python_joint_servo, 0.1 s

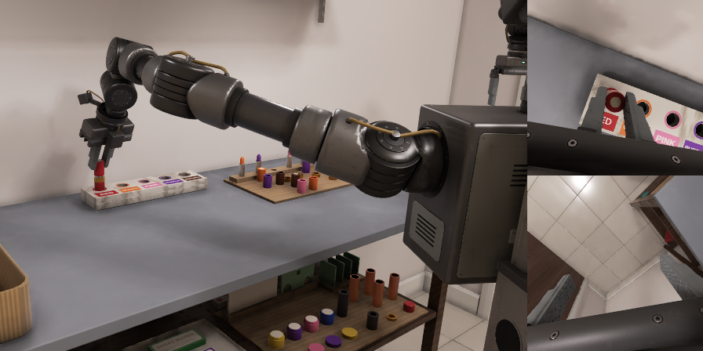R joints 141 16 -141 69 -84 55 122, 572 -312 263, 0 0 -100, 0 100 0, 110. L joints 125 64 -128 50 -71 5 -68, 537 778 99, 34 27 -90, 62 -79 0, 23. Torso joints 549. Base. Camera -761 623 460, 94 -18 -29, -17 -98 5
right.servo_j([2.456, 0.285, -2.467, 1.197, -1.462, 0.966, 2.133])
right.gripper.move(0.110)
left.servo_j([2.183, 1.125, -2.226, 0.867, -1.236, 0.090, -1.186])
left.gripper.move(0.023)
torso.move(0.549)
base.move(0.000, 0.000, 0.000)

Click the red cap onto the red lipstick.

right.servo_j([2.455, 0.284, -2.470, 1.193, -1.462, 0.968, 2.131])
left.servo_j([2.154, 1.104, -2.232, 0.822, -1.237, 0.127, -1.199])
left.gripper.move(0.000)
